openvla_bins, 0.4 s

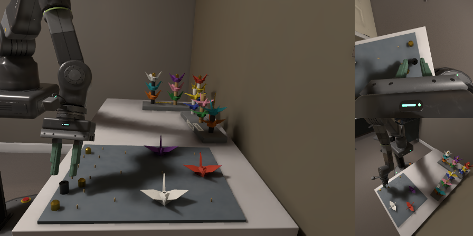R -267 124 589, -8 99 -12, -100 -8 0, 33. Base. Camera 381, 7 -95 -31

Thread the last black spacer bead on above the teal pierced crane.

126 147 135 128 128 128 75 128 128 128
